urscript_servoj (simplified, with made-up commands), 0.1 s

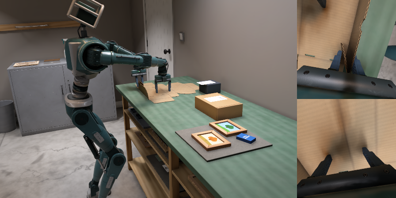R joints 79 0 -98 49 87 -77 -37, 556 1 15, 0 0 -100, 100 -6 0, 90. L joints 85 45 -103 109 87 -65 -31, 420 138 45, 0 -21 -98, -100 6 -1, 29. Torso joints 412. Base. Camera -167 -1751 560, 31 90 -30, 94 -34 -5
right: servoj([1.3863, 0.0002, -1.7041, 0.8529, 1.5184, -1.3517, -0.6388])
right: rq_move(46)
left: servoj([1.4921, 0.7902, -1.7995, 1.8951, 1.5266, -1.1314, -0.5368])
left: rq_move(189)
set_torso([0.412])
set_base([0.000, 0.000, 0.0000])

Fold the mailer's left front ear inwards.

right: servoj([1.3605, -0.0105, -1.7175, 0.8314, 1.5059, -1.3246, -0.6442])
left: servoj([1.4865, 0.8333, -1.7920, 1.8652, 1.5541, -1.1386, -0.6176])
left: rq_move(186)
set_torso([0.411])
set_base([0.000, 0.000, -0.0004])
